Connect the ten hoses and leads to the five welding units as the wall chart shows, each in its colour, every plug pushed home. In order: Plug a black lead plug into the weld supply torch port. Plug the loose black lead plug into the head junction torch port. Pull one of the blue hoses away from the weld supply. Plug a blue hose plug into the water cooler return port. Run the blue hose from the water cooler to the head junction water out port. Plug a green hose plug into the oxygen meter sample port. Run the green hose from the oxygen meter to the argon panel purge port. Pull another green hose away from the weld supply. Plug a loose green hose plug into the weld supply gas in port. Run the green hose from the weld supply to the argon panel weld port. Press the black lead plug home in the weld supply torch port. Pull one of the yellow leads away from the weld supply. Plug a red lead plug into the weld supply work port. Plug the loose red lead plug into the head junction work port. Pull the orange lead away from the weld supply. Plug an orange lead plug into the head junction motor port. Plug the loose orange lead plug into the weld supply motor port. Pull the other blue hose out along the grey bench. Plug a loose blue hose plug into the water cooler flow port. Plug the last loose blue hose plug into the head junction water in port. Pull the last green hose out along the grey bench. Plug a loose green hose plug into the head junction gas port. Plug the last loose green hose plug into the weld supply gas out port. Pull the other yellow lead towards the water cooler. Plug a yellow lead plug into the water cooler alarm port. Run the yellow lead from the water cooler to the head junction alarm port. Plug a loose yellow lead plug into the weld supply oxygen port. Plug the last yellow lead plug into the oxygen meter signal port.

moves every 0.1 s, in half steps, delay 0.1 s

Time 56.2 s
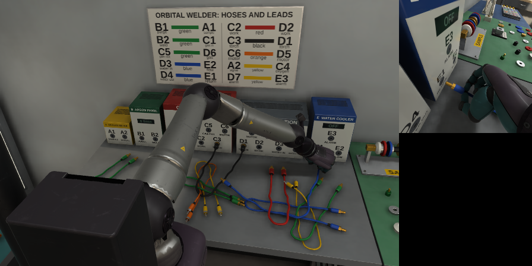C532 R600688483509590542598500479000t518536606i519555608m507545563r490543556l478542551e497597439

R500498500l501499501
R501498503
R502496508
R501496513
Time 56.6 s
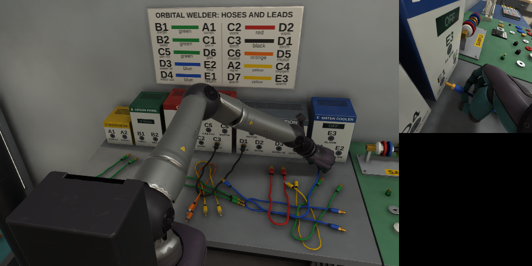C532 R601688484509590542598500479000t518536606i519555608m507545565r490542558l479541552e497597439

R503496514
R502492511
R502486511
R502482511
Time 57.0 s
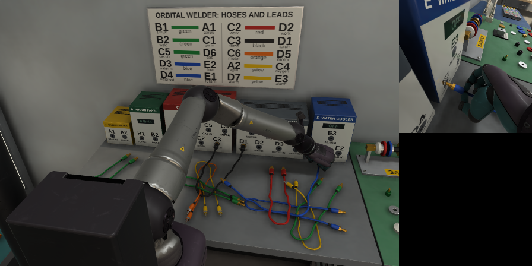C532 R601687486509590542598500479000t518536606i519555608m507545565r490542558l479541552e496599440

R502484516i500495498m500499501l500500501
R500488514t501505498i501494497
Rt502506498m500500499r500501499l500501499
Rt502507497i501493496m500501498
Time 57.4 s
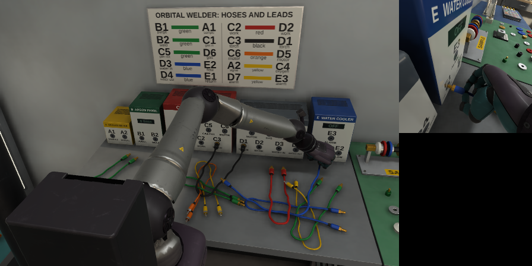C532 R602685487509590542598500478000t516536606i519555609m507544566r490542558l478541553e496600440

Ri501492496r500501498
R501496503t503508496i502492495m500500499l500500499
Rm500500499
R499496504t503510495i502490494
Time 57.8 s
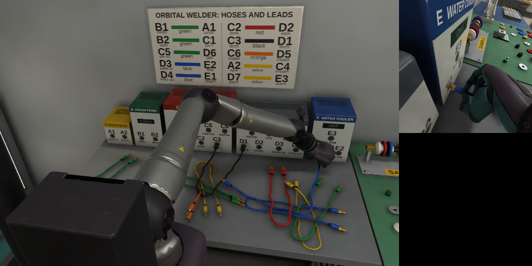C532 R602685487509590542598500479000t516536606i519555609m507545564r490543556l478542551e496600440

R500494507t503516491i503485490m500500501r500500501
R500492512t504519489i504482487m500500501
R499492516m500501500r499500500
R497492519m500500499
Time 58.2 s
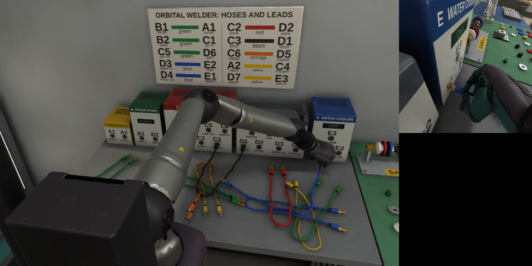C532 R602685488509590542598500478000t515537606i518556609m507545564r490543557l478541551e496600440

R497492522r500500499
R497492527
R499492528
R497492529
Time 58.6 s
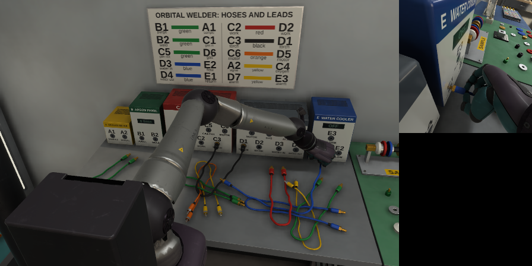C532 R602685488509591541598500478000t514537606i518556609m507545563r490543556l478541551e496602440

hold
R497492527
R499494516
R500496507
R499496502
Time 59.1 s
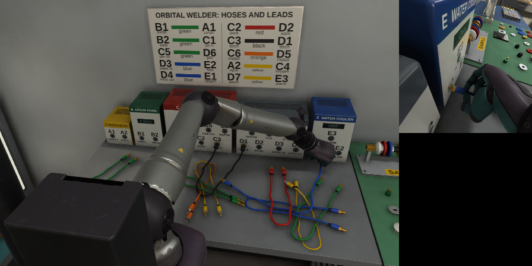C532 R602685488509590542597500478000t513537606i518556609m507545563r490543556l478541551e496602440

R498496499
hold
hold
R498496503
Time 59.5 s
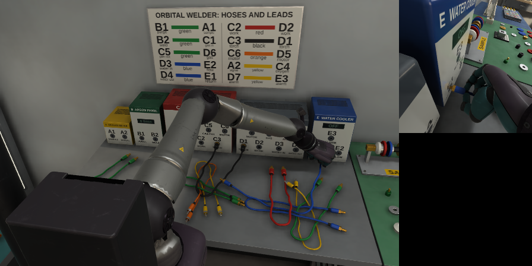C532 R602685488509590542598500478000t514537606i518555609m507545563r490543556l478541551e496601440

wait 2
R497494508
R496494514
R495492518
R495492523
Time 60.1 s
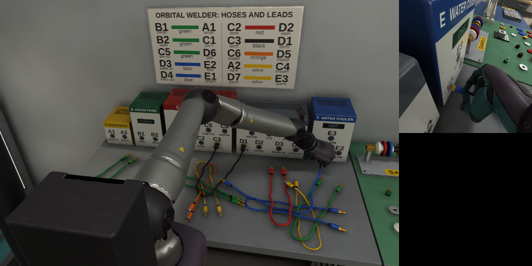C532 R602685488509590542598500478000t514537606i518555609m507545563r490543556l478541551e496601440

R496490528
R495490533
R496490536
R496490536
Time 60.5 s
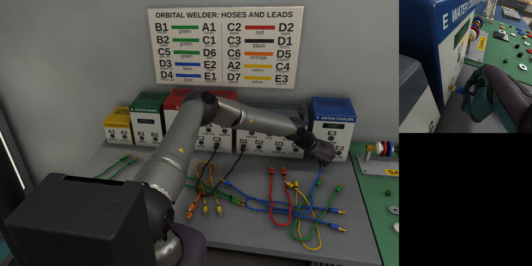C532 R602685489509591541597500477000t513537606i518556609m507545563r490543556l478541551e495602440

R496490536
R498490525
R498494513
R501498498
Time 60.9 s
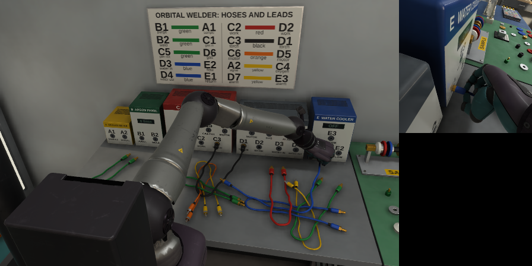C532 R602685490509591541597500477000t513537606i518556609m507545563r490543556l478541551e495603440

R500498493
R498498492
hold
hold
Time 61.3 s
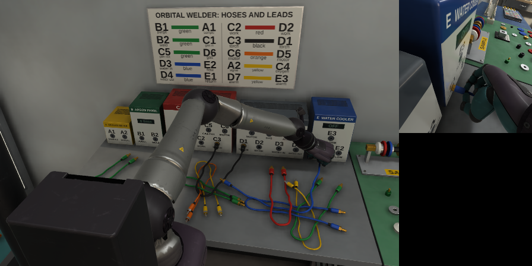C532 R602685489509590542598500479000t515537606i518555609m507545563r490543556l478541551e496601440

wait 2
R500496500t504516490i504483488m500500501
Rt503508495i502492493m500499505r500500503l501498502
R500496500t502498499i500503498m500499509r500497506l501498505
Rt502494501i499507499r500498505l501498508
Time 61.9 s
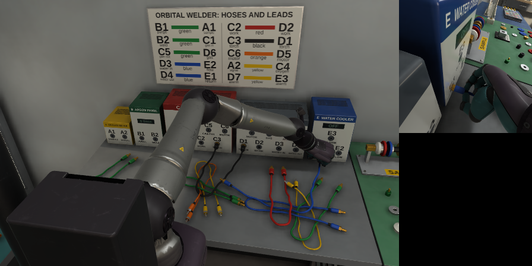C532 R602685489509590542598500479000t515537606i519555609m507544564r490543557l478541551e496601440

Rt502494501i499508500
Rt501495501m500500502r500500502
Rt500499500i500501500m500500502r500500502
Rr500500502
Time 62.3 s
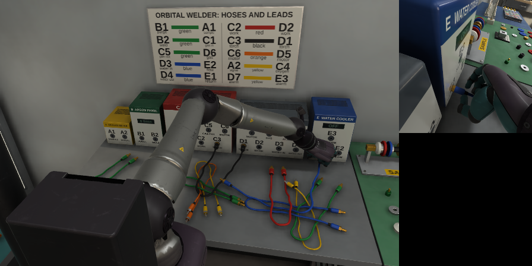C532 R602685489509590542598500479008t518531607i518563608m507544572r490541562l479539559e496601440

Rm500500502r500500502
Rr500500502
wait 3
R492474490t500501500i500499500
R481452478
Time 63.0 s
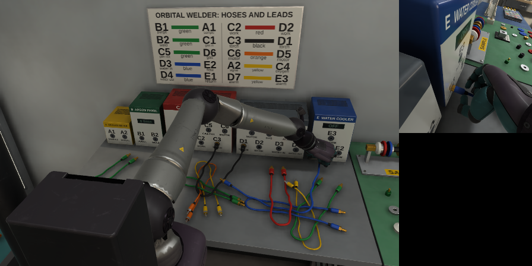C532 R602685489509590542598500479007t517531607i518563608m507543575r490540566l479539559e496601440

R452440449
R416448421
R377464414
R351480424500498500500
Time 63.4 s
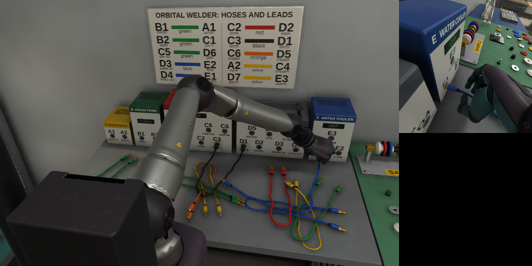C532 R596677483510590543598500479006t518532607i518562608m507543575r490540566l479539559e491588438

R345494437499482502500
R349500449497464501500e535364396
R358500457497446501500e587372368
R359496467497430501500
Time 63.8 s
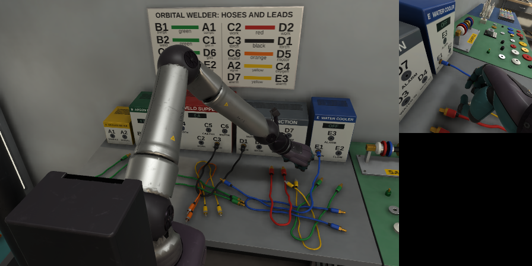C532 R573676471507590543599500485006t517532607i518562608m507543575r490540566l479539559e486566428

R359492474500418500500
R349490475500406500500
R341492472502398501500
R339504471502400501500
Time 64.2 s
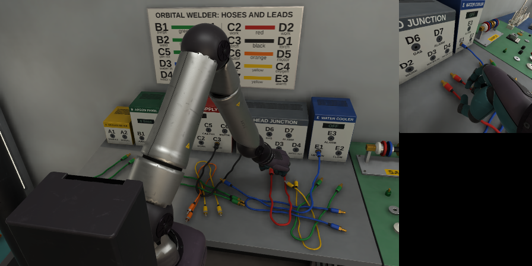C532 R550676465490591539597500525006t517532607i518562608m507543575r490540566l479539559e503552406

R349518475503410499500
R381534484503432499500
R416542493502456501500
R453534498
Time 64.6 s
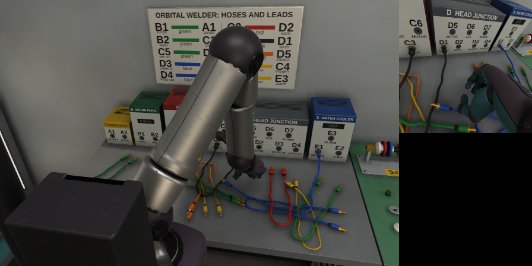C532 R526679461473592530573499569006t517532607i518562608m507543575r490540566l479539559e516551392

R477520499
hold
hold
hold
